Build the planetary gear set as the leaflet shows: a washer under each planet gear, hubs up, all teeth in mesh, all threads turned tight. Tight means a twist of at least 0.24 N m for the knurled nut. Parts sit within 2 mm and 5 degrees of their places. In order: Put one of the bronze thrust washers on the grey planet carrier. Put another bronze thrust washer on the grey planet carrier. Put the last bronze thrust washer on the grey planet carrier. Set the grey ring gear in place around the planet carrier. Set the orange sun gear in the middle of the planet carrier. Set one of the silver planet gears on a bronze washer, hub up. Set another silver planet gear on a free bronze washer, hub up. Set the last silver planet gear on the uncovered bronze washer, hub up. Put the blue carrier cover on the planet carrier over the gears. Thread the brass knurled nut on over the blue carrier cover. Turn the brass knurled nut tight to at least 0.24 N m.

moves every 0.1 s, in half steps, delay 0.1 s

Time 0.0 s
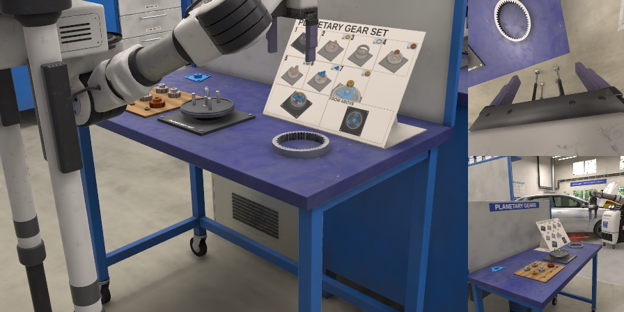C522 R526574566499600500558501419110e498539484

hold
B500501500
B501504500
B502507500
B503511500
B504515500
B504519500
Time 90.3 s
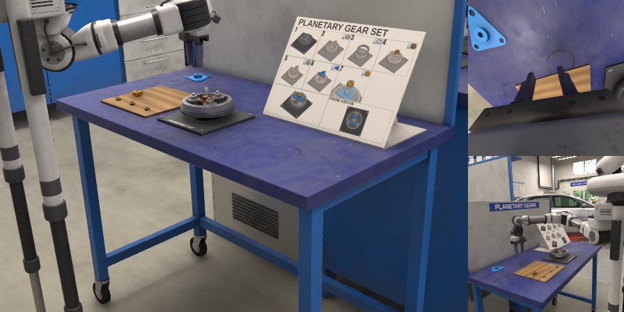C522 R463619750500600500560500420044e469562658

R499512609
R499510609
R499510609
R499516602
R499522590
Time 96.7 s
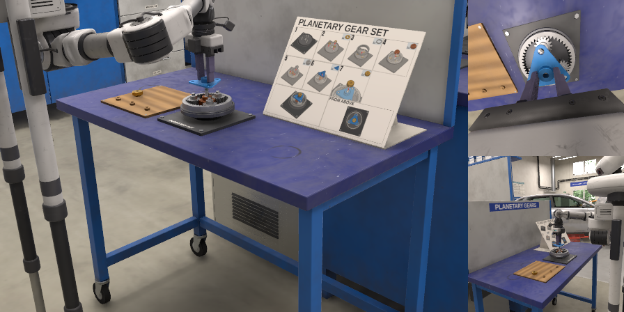C522 R475613670500600500569500427030e449566585

hold
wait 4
R500500500
R500504500
R498508500
R498510500
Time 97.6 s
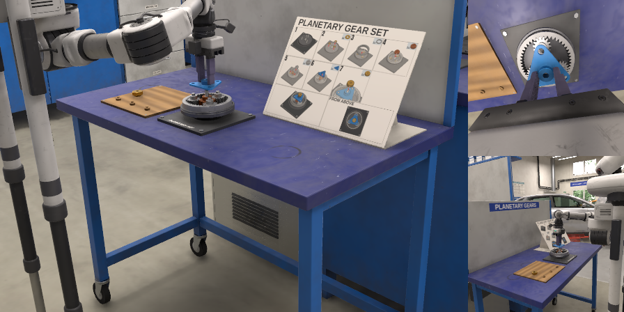C522 R475614670500600500569500427030e449567585

R500510500
R500510500
R500510500
R500510500
R500510500
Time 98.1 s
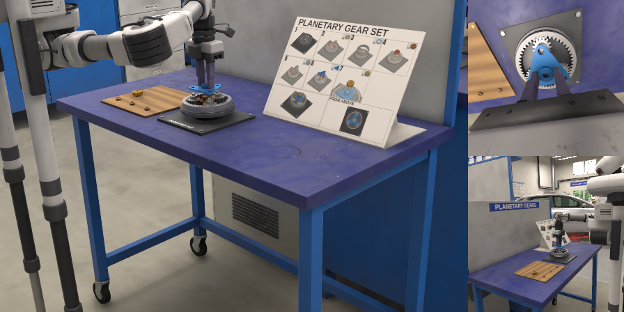C522 R475617670500600500569500427030e449568584

R500510500
R500510500
R500510500
R500510500
R500510500
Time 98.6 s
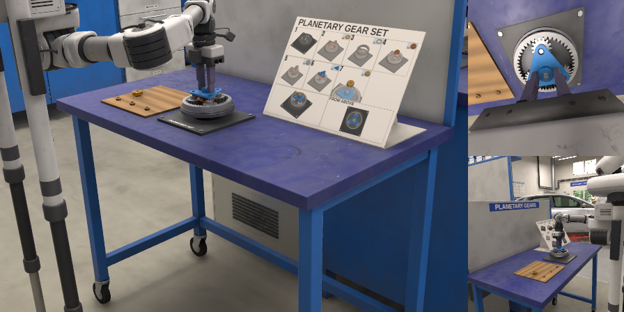C522 R475620670500600500569500427030e449570584

R500508500
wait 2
R500502500
R500502500500500500510
R500502500500500500508
hold
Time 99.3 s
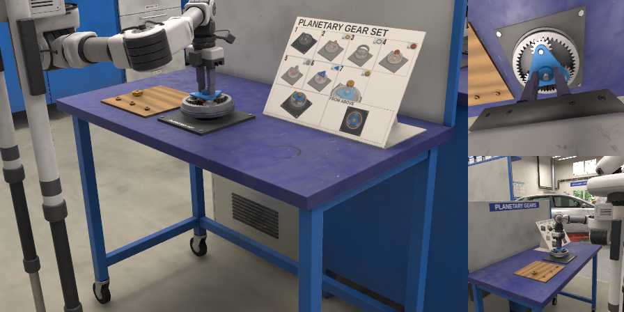C522 R475621670500600500569500427030e449570584

hold
hold
hold
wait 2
R500480502
R495460505500500500506
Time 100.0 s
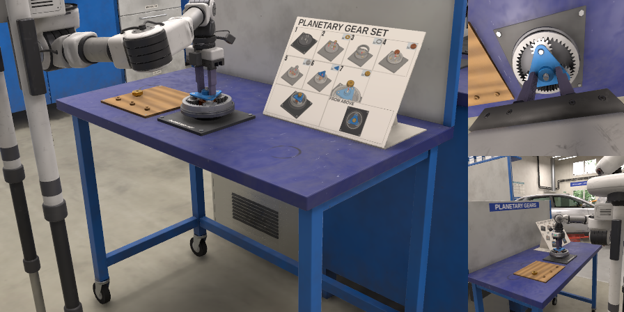C522 R475621670500600500569500427038e449570584

R476456525
R454468549
R436488569
R429504576
R426512579
